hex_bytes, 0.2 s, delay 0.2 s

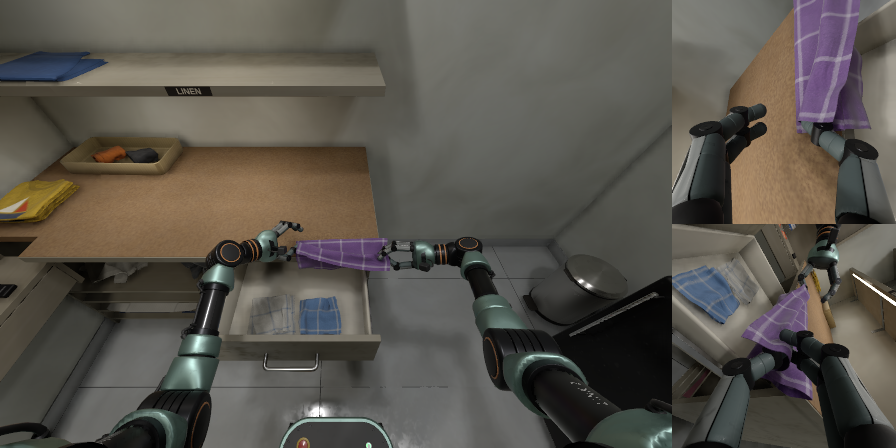R 143 642 441, -95 28 14, -19 -87 46, 0, tips 0 1 144, 12 3 146, -12 5 148. L -123 617 494, 62 47 63, 0 81 -59, 38, tips 0 28 146, 12 -27 146, -12 -27 146. Base. Head 0 48. Camera 1465, 0 74 67, 100 0 0

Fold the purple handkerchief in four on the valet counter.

800800800800800800FF98008008008008008008008008007A77D3780800800800B1F800800800800800800800800800800800800800800
